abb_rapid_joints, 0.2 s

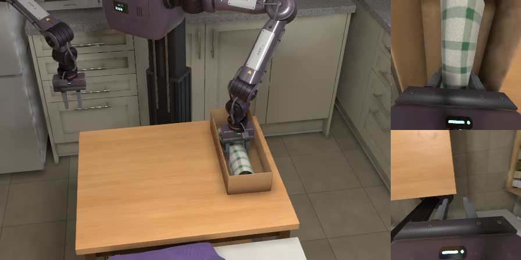R joints 95 34 -115 118 -68 -7 -44, 371 -113 152, 0 0 -100, 58 -81 0, 36. L joints 71 101 -124 111 -39 -15 -50, 202 471 28, -2 2 -100, 59 -80 -3, 57. Torso joints 871. Base. Camera 1571 1046 1265, -70 -38 -61, -48 88 0
T_ROB_R: MoveAbsJ [94.7,33.8,-115.2,117.6,-67.8,-7.1,-44.2], vmax, fine, tool0;
T_ROB_R: g_MoveTo 36.0;
T_ROB_L: MoveAbsJ [71.0,100.6,-124.2,111.2,-39.2,-14.9,-50.5], vmax, fine, tool0;
T_ROB_L: g_MoveTo 57.0;
Set_torso [871.0];
Set_base [0.0,0.0,0.0];

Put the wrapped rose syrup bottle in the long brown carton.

T_ROB_L: MoveAbsJ [71.0,100.8,-124.1,110.9,-39.0,-14.0,-50.9], vmax, fine, tool0;
T_ROB_L: g_MoveTo 73.0;
Set_base [0.1,0.0,0.0];
